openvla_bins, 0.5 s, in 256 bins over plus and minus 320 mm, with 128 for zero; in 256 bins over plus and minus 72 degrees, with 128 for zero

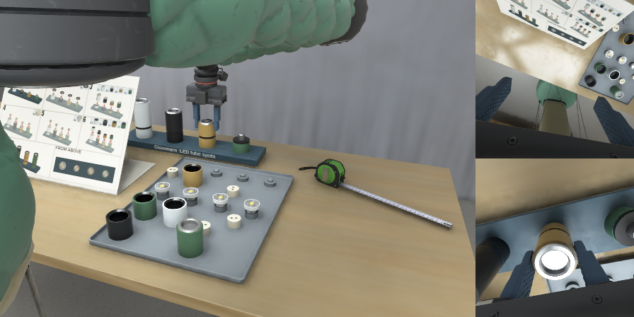R -93 -101 1198, -2 90 43, 94 15 -29, 51. L -440 -343 780, -2 91 43, 99 8 -14, 110. Camera 511, 1 -90 -43

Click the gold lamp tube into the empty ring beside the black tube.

128 128 128 128 128 128 148 128 128 128 128 128 128 255
